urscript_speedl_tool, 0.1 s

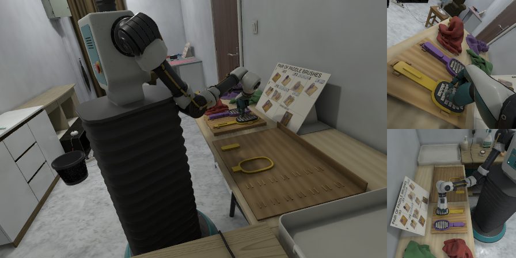R 198 455 1084, 0 100 0, -18 0 98, 3, tips 15 33 124, 16 60 126, 6 43 74, -10 40 67, -21 39 60. Base. Camera 525, -6 42 90, 99 14 0

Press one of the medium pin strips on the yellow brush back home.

speedl(in_tool([0.005, -0.005, 0.026, 0.00, 0.00, 0.00]), a=5)
rq_move(245)
set_thumb([0.000, 0.000, 0.000])
set_index([0.000, 0.000, 0.000])
set_middle([0.000, 0.000, 0.000])
set_ring([0.000, 0.000, 0.000])
set_little([0.000, 0.000, 0.000])
set_base([0.000, 0.000, 0.00])
